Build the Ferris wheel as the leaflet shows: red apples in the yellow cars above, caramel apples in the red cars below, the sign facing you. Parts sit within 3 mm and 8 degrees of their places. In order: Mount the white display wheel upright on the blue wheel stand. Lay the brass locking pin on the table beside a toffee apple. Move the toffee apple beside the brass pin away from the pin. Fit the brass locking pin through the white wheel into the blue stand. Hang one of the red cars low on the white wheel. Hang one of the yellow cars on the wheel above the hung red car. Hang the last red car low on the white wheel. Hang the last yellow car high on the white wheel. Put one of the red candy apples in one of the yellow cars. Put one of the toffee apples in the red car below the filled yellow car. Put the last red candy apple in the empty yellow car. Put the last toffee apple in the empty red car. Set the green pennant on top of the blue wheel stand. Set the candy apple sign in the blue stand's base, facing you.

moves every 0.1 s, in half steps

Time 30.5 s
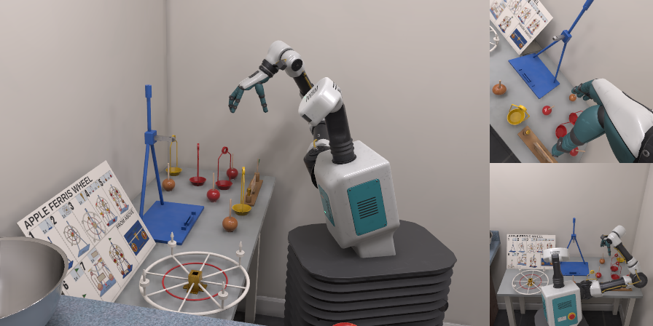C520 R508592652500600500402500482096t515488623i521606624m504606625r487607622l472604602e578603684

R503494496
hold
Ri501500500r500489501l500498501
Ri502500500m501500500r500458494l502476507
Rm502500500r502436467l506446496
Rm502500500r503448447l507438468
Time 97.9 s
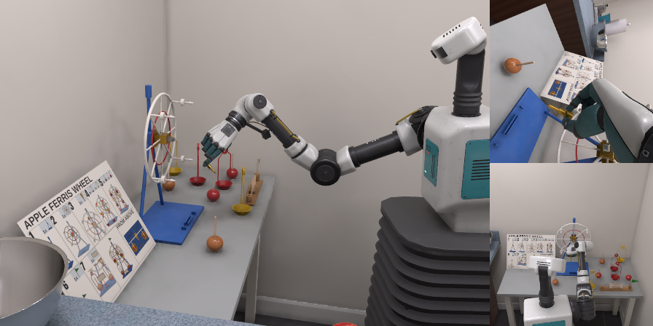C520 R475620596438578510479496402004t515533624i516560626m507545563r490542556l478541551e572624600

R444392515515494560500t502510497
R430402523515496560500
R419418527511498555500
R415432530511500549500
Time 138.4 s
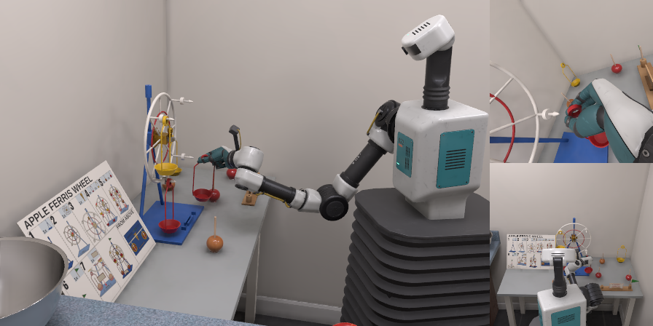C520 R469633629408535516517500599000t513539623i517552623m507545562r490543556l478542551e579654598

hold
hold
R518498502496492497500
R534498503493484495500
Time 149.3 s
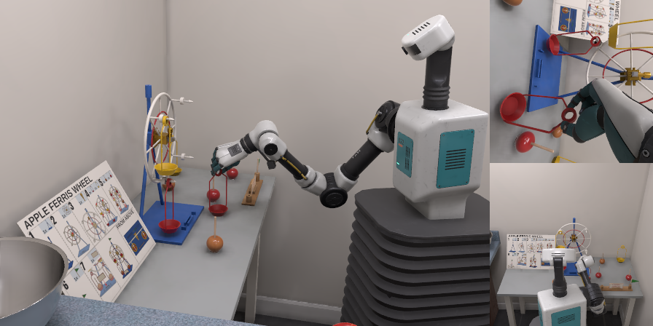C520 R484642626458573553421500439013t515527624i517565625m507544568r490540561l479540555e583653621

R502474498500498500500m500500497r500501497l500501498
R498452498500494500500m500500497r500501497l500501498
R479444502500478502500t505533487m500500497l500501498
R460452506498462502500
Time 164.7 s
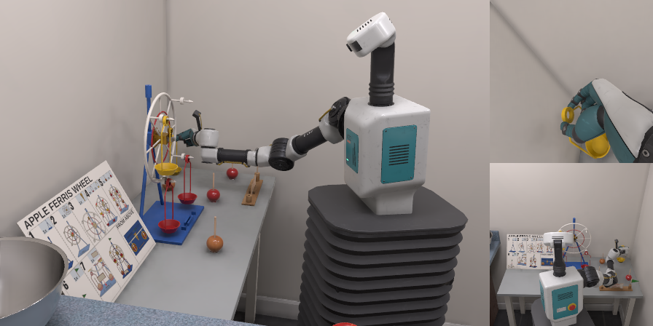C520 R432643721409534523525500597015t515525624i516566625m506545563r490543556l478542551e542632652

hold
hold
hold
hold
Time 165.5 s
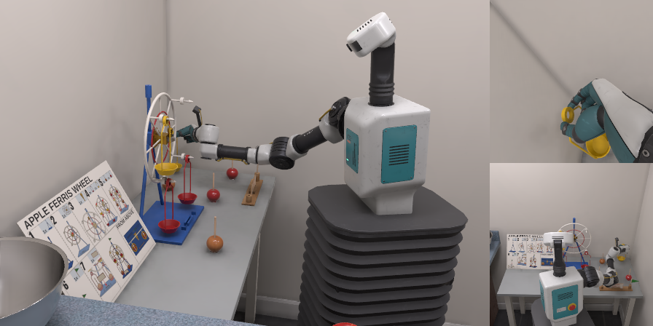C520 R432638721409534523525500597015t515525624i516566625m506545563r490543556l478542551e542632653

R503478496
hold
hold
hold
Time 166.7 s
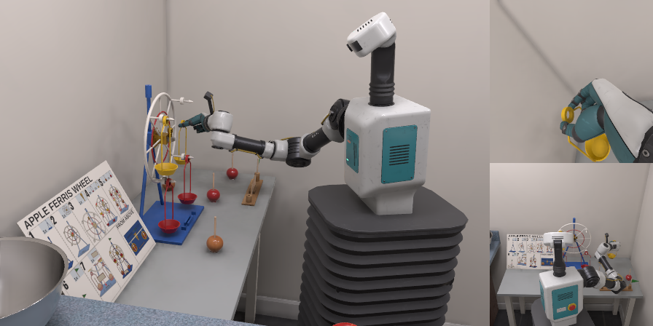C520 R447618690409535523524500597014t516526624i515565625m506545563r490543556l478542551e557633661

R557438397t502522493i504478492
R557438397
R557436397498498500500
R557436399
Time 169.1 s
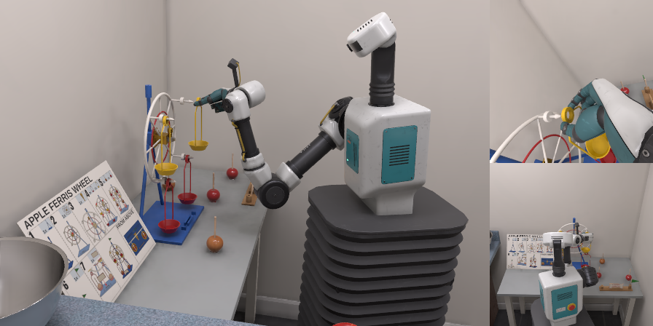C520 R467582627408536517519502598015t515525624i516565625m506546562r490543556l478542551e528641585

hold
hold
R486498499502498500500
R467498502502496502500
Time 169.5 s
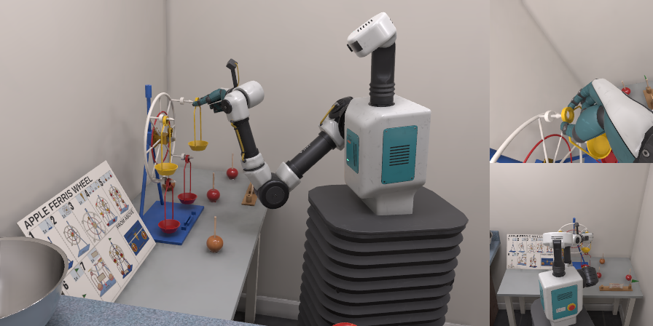C520 R465583627408536516518501598015t515525624i516565625m506546562r490543556l478542551e528641586

R458498504
R460496504
R471502502
R484506501
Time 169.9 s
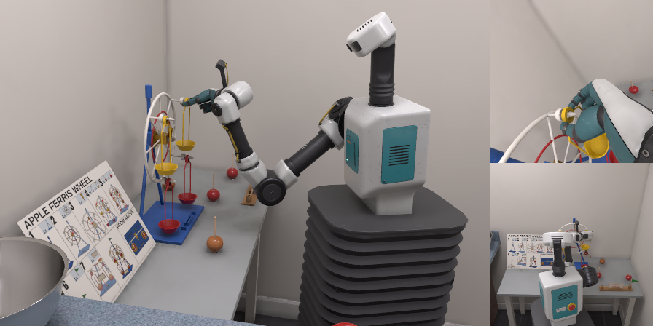C520 R457583629408535516517502598015t515525624i516565625m506546562r490543556l478542551e526640590

R494504501
R500502502
R504502501
R506500501
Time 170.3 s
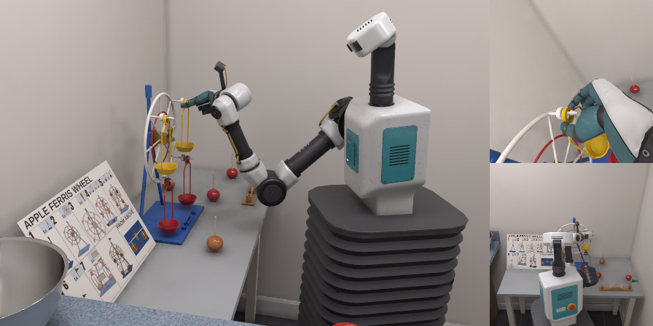C520 R456585629408535516517502598015t515525624i516565625m506546562r490543556l478542551e527641591

R504500501
R504500501
R504500501t502510498i501491498
R504498501
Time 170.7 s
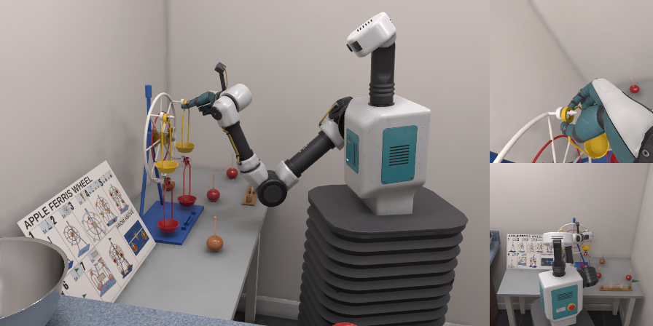C520 R457586630408535516517502598015t515525624i516566625m506546562r490543556l478542551e528642592

hold
hold
hold
Rt501508498i501493498
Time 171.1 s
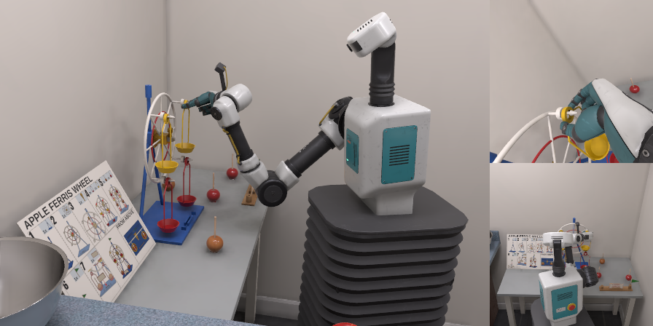C520 R457586630408535516517502598015t516525624i515566625m506546562r490543556l478542551e528642593

Rt500503499i500497499
Rt500499500i500501500
Rt500497500i500503500
Rt500495500i500505500
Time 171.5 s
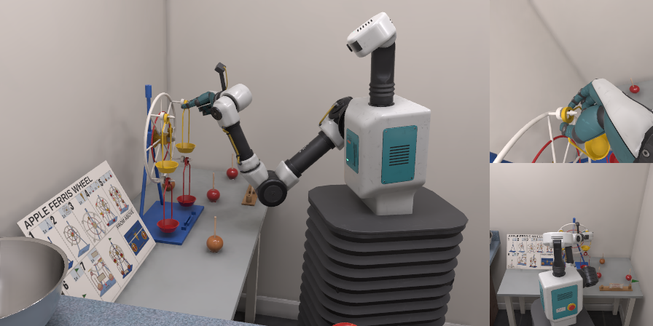C520 R457586630408535516517502598019t516523624i515568625m506546562r490543556l478542551e528642593

Rt500489500i500512500m500499505r500500503l500498504
Rt500492500i500509500m500499506r500499504l500499503
Rt500496500m500498508r500498507l501498506
Rm500499507r500499504l501499504
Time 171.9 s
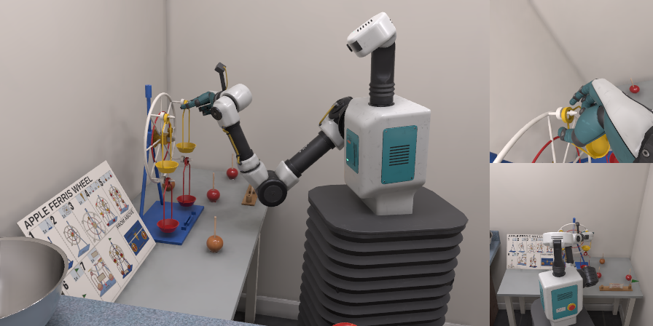C520 R457586630408535516517502598031t515515624i515578625m506544569r490541562l478540556e528642593

Rr500501504l500500503
Rm500500504r500500502l500500502
Rm500500502r500500502
hold
Rr500499501l501500501
Rr500499501
R506496499t500506500i500494500r500499501
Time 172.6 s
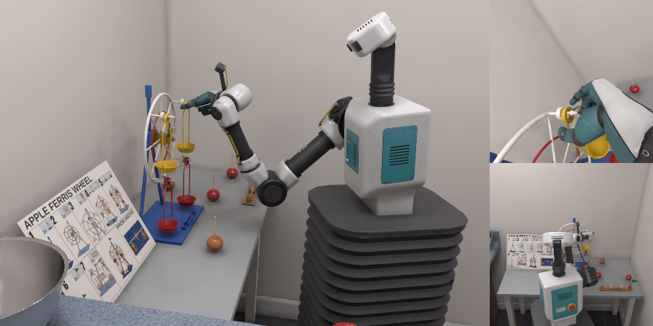C520 R457586630408535516517502598030t515515624i515578625m506543574r490540565l479539559e528642593

R525488495t500512500i500488500
R548482493502500498500t500512500i500488500
R562488498510496490500t500507500i500495500
R564504507520490480500t500505499i501494499m500500499
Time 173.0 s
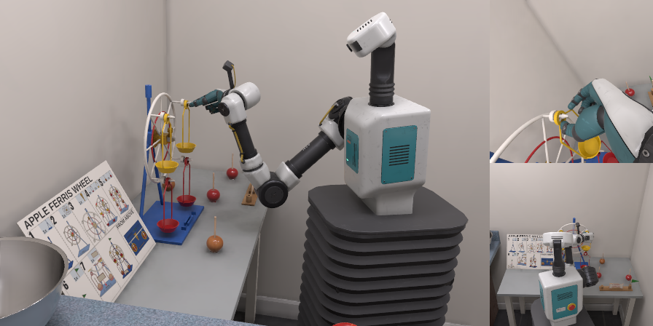C520 R465584630409537516516498599013t516527624i515567626m506543574r490540566l479539559e528642590

R555528519533486468500t500502500i500497500m500500501
R543550529541484459500t500504499i500493499m500500499
R527558530544482456500t501512497i502487496m500500497r500500497l500500498
R514554523541482457500t500503499i500497499m500501500r500501500l500499500
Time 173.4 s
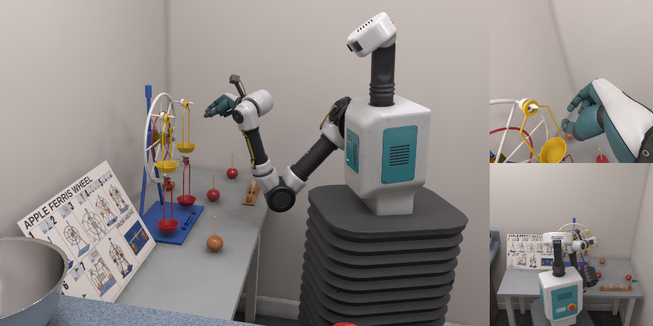C520 R474594635420557518500470595004t516532623i516559624m506543573r490540565l479539559e537650601

R505540513532486464500t500507498i501494498m500500499r500501498l500500499
R500528508524490474500t499496501i499505502m500500502r500500502l500500501
R500514502513494486500t500502500i500498500m500500499r500500499l500501499
R502504500505498495500t499494502i498507502m500500502r500500502l500500501
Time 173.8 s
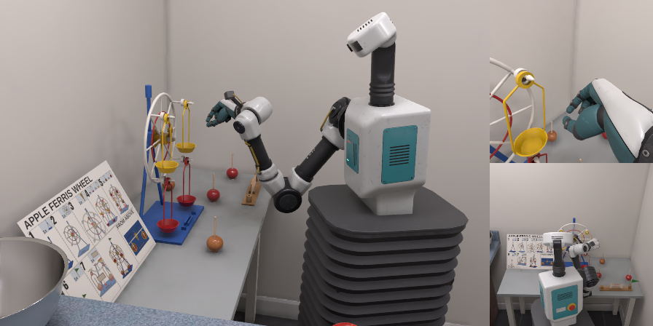C520 R475602638430568523485455588001t516535623i516558624m506544573r490540565l478539559e543654608

Rr500500501
Ri499506501
B500500499
B500500491
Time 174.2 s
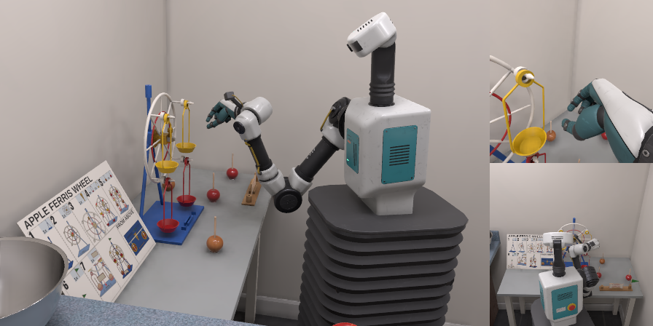C520 R475602638431568524485454588008t515531624i515563625m506544575r490540566l478539559e543654608

B500500475
B500500457
B500501444
B500501436
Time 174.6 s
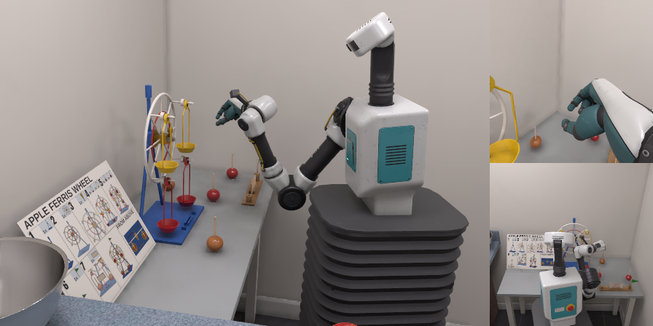C520 R484602652434568531495454589008t515531624i515563625m506544575r490540566l478539559e548654615

B500501433
B500500436
R501496496 B500500443
B500500457
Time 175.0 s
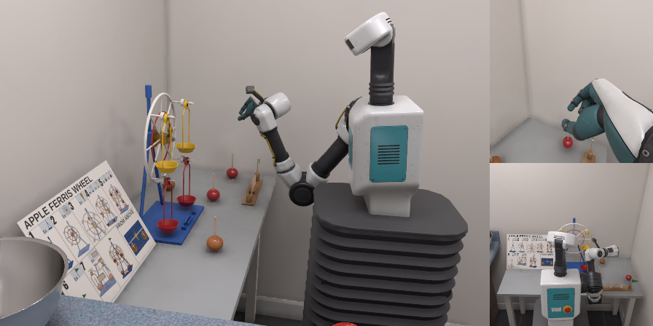C520 R504602672441568543511454588008t515531624i515563625m506544575r490540566l478539559e560654623

B500500474
hold
hold
hold
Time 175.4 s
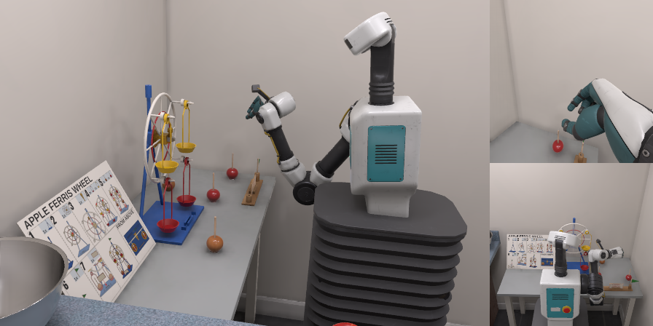C520 R509602676443568545515454588008t515531624i515563625m506544575r490540566l478539559e563654625

hold
hold
R493514507505496487500
R480534518510490471500
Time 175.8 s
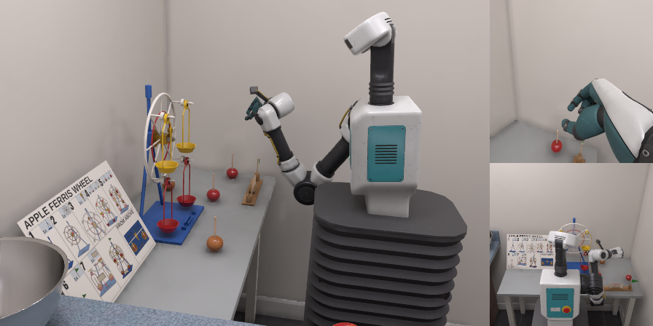C520 R507604677446571546511452587008t515531624i515563625m506544575r490540566l478539559e563654626

R467556532517486456500
R462568539521482447500
R459576541522480441500
R462572539522480443500
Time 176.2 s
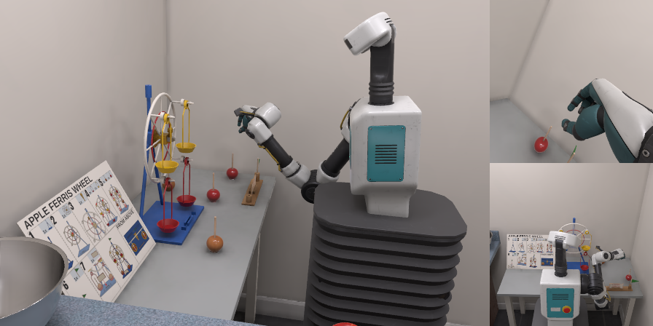C520 R500619686470580551479442579008t515531624i515563625m506544575r490540566l478539559e571655633

R465566534522480443500
R469564533522480441500
R472558529522480441500
R474556527522480441500
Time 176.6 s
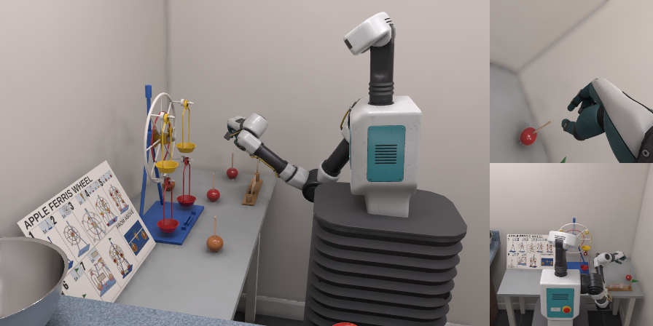C520 R494633694497579561444448564008t515531624i515563625m506544575r490540566l478539559e572655634

R477550524520480443500
R481548523520480443500
R484546521522480443500
R485546522522480443500
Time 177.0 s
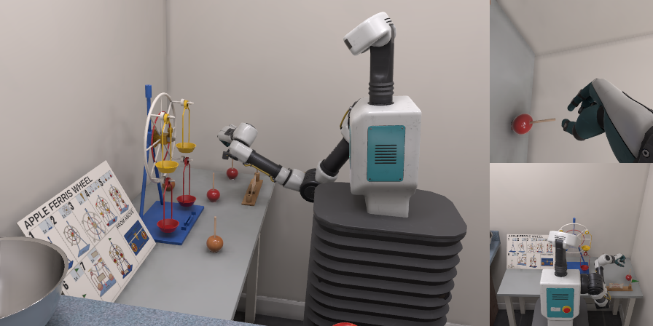C520 R491644700519566573418469548008t515531624i515563625m506544575r490540566l478539559e570654633

R488544520522480443500
R492542519519480445500
R495536517515484454500
R499526514513488468500
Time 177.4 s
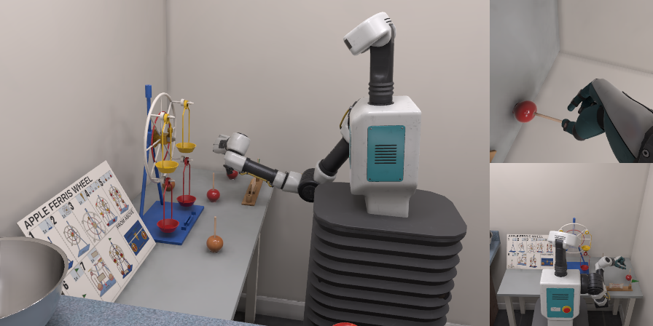C520 R489652704530547583406497535008t515531624i515563625m506544575r490540566l478539559e568654632

R501514506507494485500
hold
R502496498500500500500
hold
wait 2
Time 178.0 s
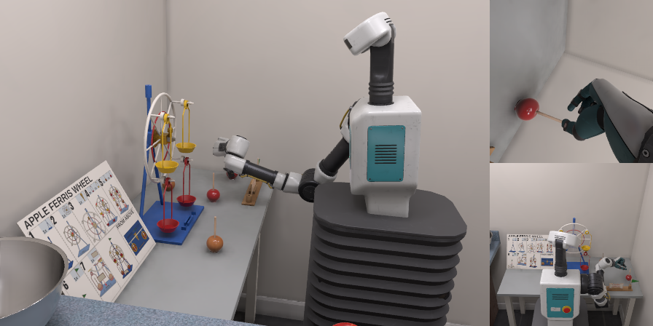C520 R490653705530544585406500533008t515531624i515563625m506544575r490540566l478539559e569654633

R510514512
R517532526
R520540533500498500500
R516534530
